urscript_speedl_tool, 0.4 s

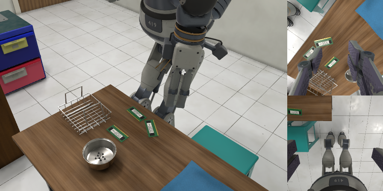R -119 238 757, 0 100 0, -71 0 70, 120. L 86 373 471, -7 100 2, -5 2 -100, 46. Camera 553, 2 63 78, 100 -3 0

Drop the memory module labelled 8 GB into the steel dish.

speedl(in_tool([0.000, 0.000, 0.000, 0.00, 0.00, 0.00]), a=5) # right
rq_move(0) # right
speedl(in_tool([-0.021, -0.017, 0.074, 0.05, -0.06, 0.70]), a=5) # left
rq_move(158) # left
